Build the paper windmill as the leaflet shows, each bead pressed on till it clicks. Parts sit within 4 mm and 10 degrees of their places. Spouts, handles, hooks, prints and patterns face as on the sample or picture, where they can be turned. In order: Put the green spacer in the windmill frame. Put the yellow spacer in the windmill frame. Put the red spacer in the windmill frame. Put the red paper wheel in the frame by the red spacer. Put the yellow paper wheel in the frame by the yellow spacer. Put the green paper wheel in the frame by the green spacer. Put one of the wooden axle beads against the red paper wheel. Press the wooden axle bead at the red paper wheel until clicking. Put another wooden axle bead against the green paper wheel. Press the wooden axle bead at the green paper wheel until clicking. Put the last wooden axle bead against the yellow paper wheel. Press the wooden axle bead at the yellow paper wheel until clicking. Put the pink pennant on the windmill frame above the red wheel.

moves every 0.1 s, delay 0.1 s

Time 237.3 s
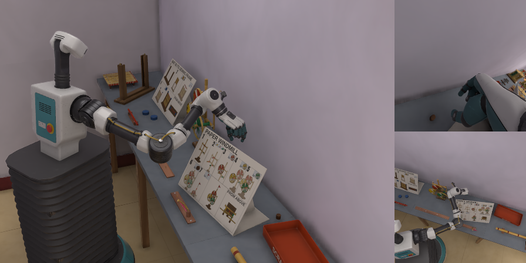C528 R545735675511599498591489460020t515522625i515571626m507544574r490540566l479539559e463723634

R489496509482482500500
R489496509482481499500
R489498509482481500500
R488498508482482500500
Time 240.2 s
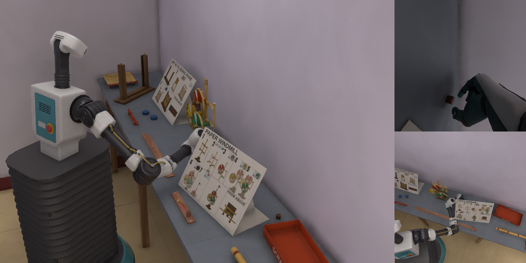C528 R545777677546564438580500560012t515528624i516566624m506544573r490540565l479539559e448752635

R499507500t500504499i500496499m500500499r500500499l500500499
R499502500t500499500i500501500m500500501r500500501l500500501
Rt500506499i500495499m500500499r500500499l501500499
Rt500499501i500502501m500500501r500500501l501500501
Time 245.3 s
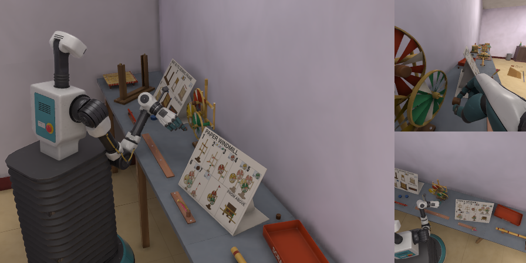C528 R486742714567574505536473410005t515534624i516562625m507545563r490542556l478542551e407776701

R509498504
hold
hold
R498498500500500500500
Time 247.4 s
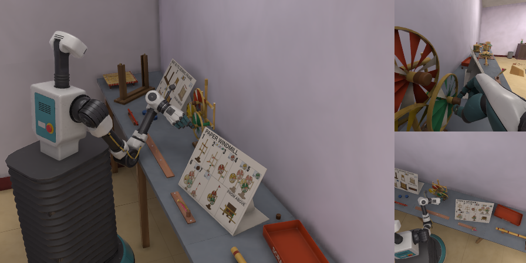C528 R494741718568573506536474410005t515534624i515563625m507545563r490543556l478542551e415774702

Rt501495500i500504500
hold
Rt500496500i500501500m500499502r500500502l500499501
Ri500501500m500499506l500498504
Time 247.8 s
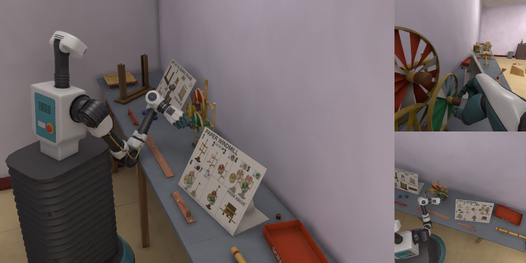C528 R494741718568573506536474410012t515529624i515567625m507545563r490542556l478542551e415774702

Rt500498500r500499506l501497504
R496498498m499500506r500499504l501499505
R492498497t500503500i500497500m499500506r500499507l501499506
R490498496t500505500i500496500
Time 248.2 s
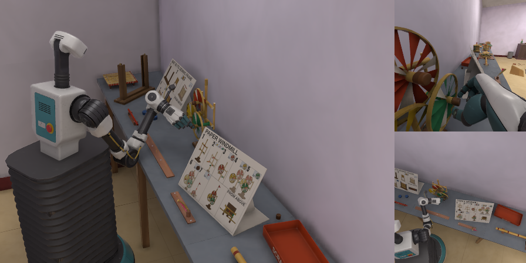C528 R493741718568573506536474410014t515527624i515567625m506543570r490541561l478539556e415774702

R490499497i500495500
R492498499t500504500i500495500
R495498502t500504500i500495500r500500501
R497498504i500495500
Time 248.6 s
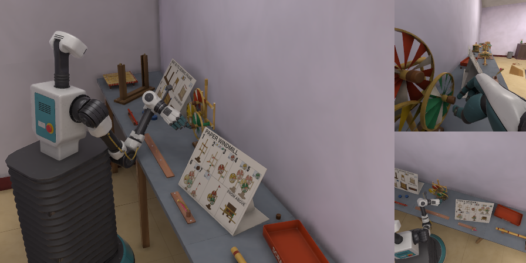C528 R490741717568573506536474410006t515532624i516562626m506543574r490540566l479539560e412775702

R497498504t500504500i500495500
R497498503t500501500i500498500
R498498502t500505498i501494498m500500499r500500499l500500499
R500499502t500501500i500498500m500500501r500499500l501500500
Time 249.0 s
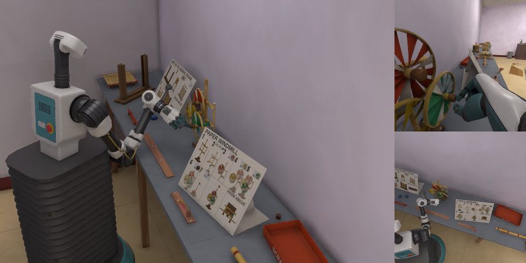C528 R489741718568573506536474410000t515536624i516557626m506543574r490540566l479539560e411774704

R502499502t500505499i501494499m500500499r500500499l500500499
R504499501t501508498i502492497m500500497r500500497l501500497
R505499502t500499501i500503501m500500501r500501500l500501500
R507500503i499505501m500500502r500500501l500500501
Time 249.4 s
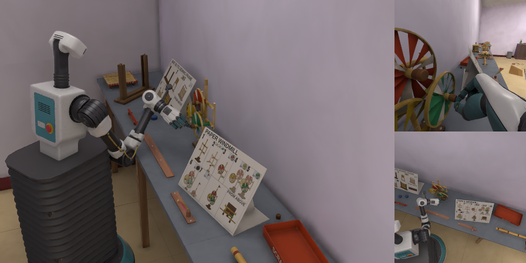C528 R490741718568573506535474410000t516540623i517552624m506543572r490540564l479539558e411774704

R508500504i499506502m500500502
R510501505i499506501
R512501505500499499500i499506502
R512501505i499507502
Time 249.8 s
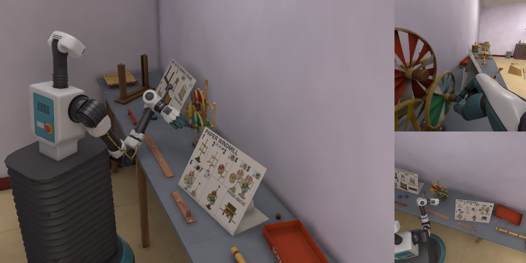C528 R490741719568573505534474410000t515537625i516554624m506543574r490540566l478539559e413774704

hold
R512501506i499509503
hold
Ri499509503
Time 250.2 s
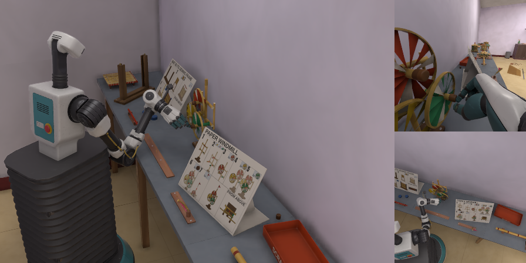C528 R490741719568573505534474410000t515537625i516554625m506543574r490540566l478539560e413774704

Ri499510502
hold
R511501503i499510502
R503500501i499510503
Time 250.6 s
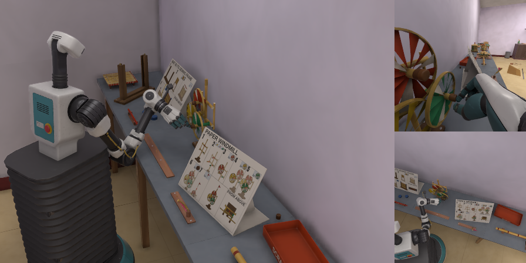C528 R490741719568573504534474410000t515537625i516555625m506543574r490540566l478539560e413773704

R493496497t500491500i498521502
R479490493t500486500i498528500
R470479493i499517498
R471463500i500501499
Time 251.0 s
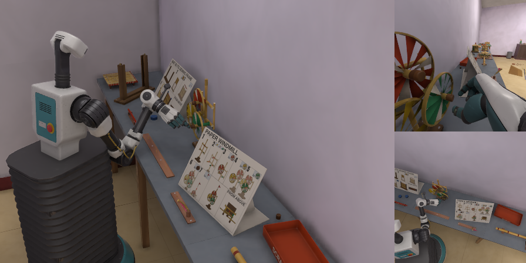C528 R486739718568573506535474410018t515528625i515577626m506543574r490540566l478539560e409774705

R482449510i501492500
R495440520
R502436526
R504434528
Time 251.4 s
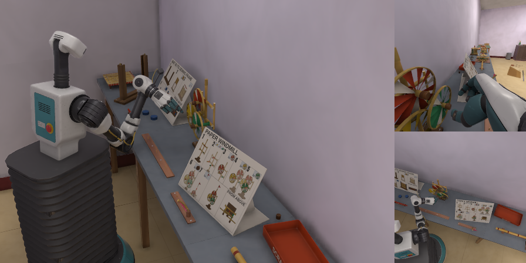C528 R480719723569573506535474410020t515523625i515572626m506543574r490540566l478539560e408764721

R502435528
R499437525
R496446521
R495461514
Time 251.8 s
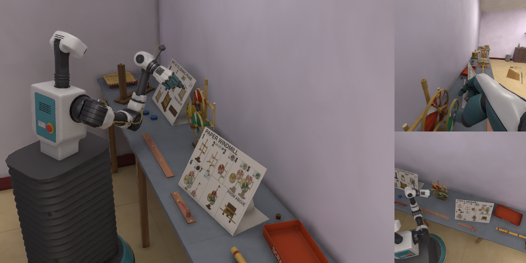C528 R481694734568573505535474410020t515523625i516572626m506543574r490540566l478539560e418742736

R496476508
R498488503
hold
hold
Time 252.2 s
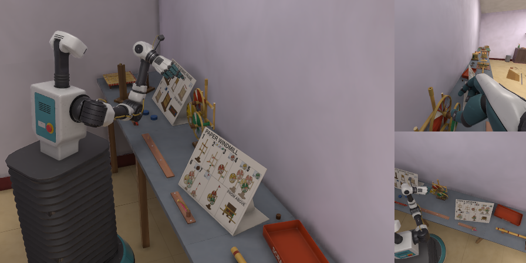C528 R480685737568573506535474410020t515523625i516572626m506543574r490540566l478539560e419732741

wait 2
B499497499
B496491497
B493484495
B489477492
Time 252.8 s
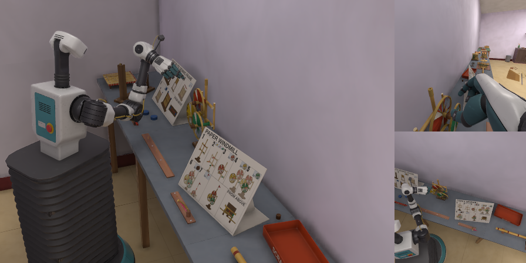C528 R481685736569572505535474410020t515523625i516572626m506543574r490540566l478539560e420732739

B486470490
B484465488
B481460487
B480457485
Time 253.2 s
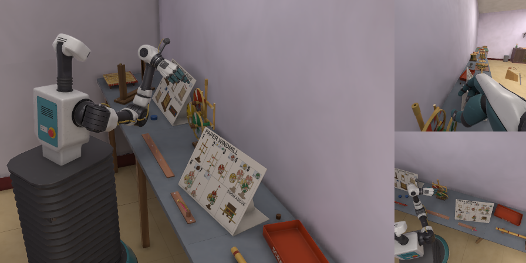C528 R489685720569572504532474409020t515523625i516572626m506543574r490540566l478539560e428732725

B479454484
B478453484
B477452484
B477452484
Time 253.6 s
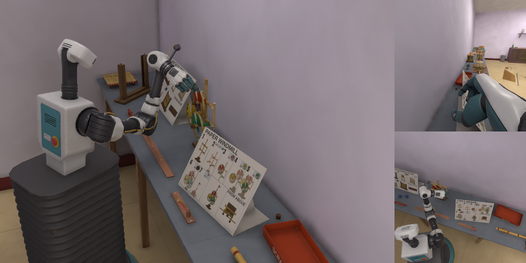C528 R501686694569573501528474408020t515523625i516572626m506543574r490540566l478539560e440732703

B479455484
B481459486
B483462487
B485468489
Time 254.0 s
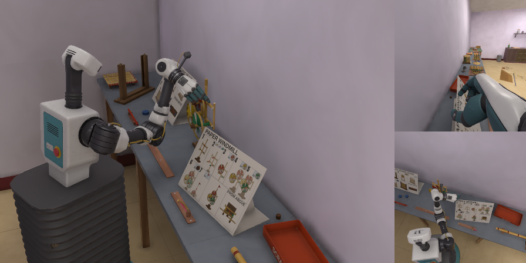C528 R511686668569573498524474406020t515523625i516572626m506543574r490540566l478539560e450732679

B488474491
R497498501 B491480493
B494487496
B497494498
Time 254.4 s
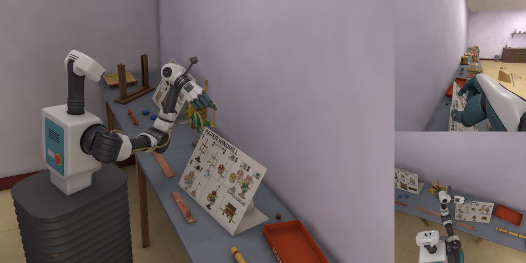C528 R516686652569573496521474406020t515523625i516572626m506543574r490540566l478539560e456732665

B499496499
B498491497
B495482494
B492473491
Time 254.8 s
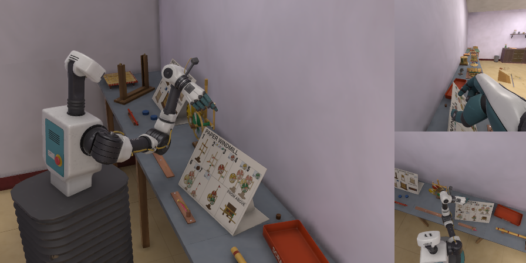C528 R517685650569572495521473406020t515523625i516572626m506543574r490540566l478539560e458732662

B490466489
B489461488
B487456486
B486452485
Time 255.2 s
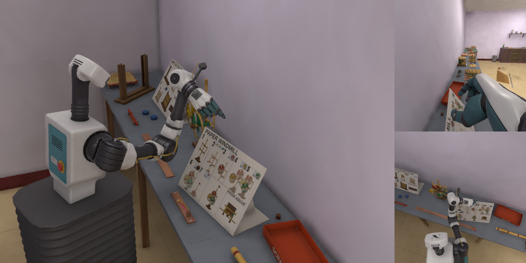C528 R525685631569572493518474405020t515523625i516572626m506543574r490540566l478539560e466732647

B486450484
B485449483
B485448483
B485450484
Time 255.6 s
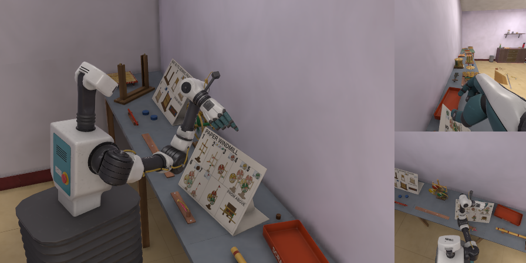C528 R536686605568573490513474404020t515523625i516572626m506543574r490540566l478539560e478732623

B486452484
B487456486
B489460487
B491467489
